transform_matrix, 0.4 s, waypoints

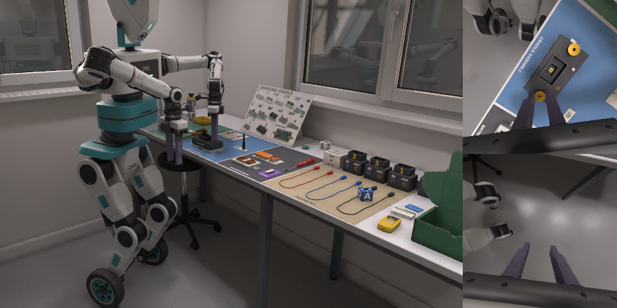R 395 -180 97, 0 0 -100, 91 -41 0, 48. L 365 237 74, 0 0 -100, -29 96 0, 24. Base. Camera 1171 -1396 614, -38 87 -32, 91 41 2
right matrix: 0.413 0.911 0.003 0.395 0.911 -0.413 0.002 -0.180 0.003 0.002 -1.000 0.097; gripper: 0.048
left matrix: -0.956 -0.293 0.003 0.365 -0.293 0.956 -0.002 0.237 -0.002 -0.002 -1.000 0.074; gripper: 0.024
base: 0.000 0.000 0.000

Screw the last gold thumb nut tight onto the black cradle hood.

right matrix: 0.414 0.910 0.005 0.395 0.910 -0.414 0.001 -0.180 0.003 0.004 -1.000 0.097
left matrix: -0.841 0.541 0.000 0.365 0.541 0.841 -0.003 0.237 -0.001 -0.003 -1.000 0.074; gripper: 0.034
